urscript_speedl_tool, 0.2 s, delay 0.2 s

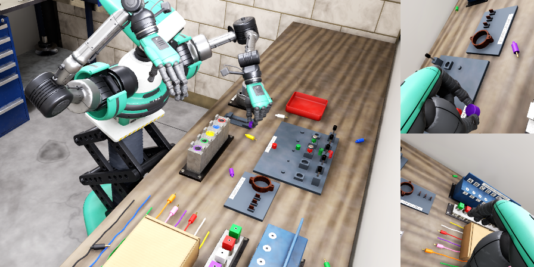R -53 505 933, 0 100 0, 78 0 -62, 96, tips 15 -12 123, 21 106 124, 4 106 125, -13 107 122, -28 104 102. L 237 760 1172, 0 100 1, -41 -1 91, 6, tips 15 -31 124, 15 -60 126, 7 -44 63, -10 -42 56, -22 -42 51. Base. Camera 1744, 4 57 82, 100 -7 0

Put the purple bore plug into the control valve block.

speedl(in_tool([0.000, 0.000, 0.000, 0.00, 0.00, 0.00]), a=5) # right
rq_move(0) # right
set_thumb([0.000, 0.000, 0.000]) # right
set_index([0.000, 0.000, 0.000]) # right
set_middle([0.000, 0.000, 0.000]) # right
set_ring([0.000, 0.000, 0.000]) # right
set_little([0.000, 0.000, 0.000]) # right
speedl(in_tool([0.203, -0.095, -0.049, 0.00, 0.00, 0.72]), a=5) # left
rq_move(255) # left
set_thumb([0.000, 0.000, 0.000]) # left
set_index([0.000, 0.000, 0.000]) # left
set_middle([0.000, 0.000, 0.000]) # left
set_ring([0.000, 0.000, 0.000]) # left
set_little([0.000, 0.000, 0.000]) # left
set_base([0.000, 0.000, 0.00])
